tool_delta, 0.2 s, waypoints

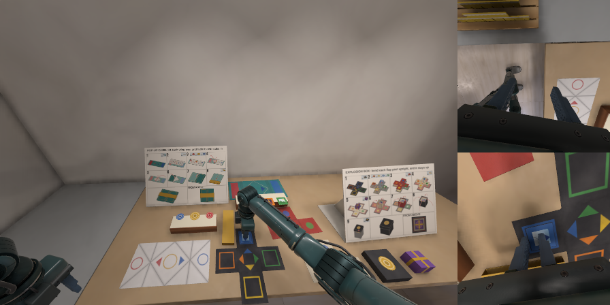R 70 619 393, 1 100 -2, 3 -2 -100, 18. L -397 490 126, 1 100 0, 20 -1 98, 65. Base. Camera 1432, 0 50 87, 100 0 0

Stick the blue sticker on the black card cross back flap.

R500500478500500496500 L500501500 B500500500
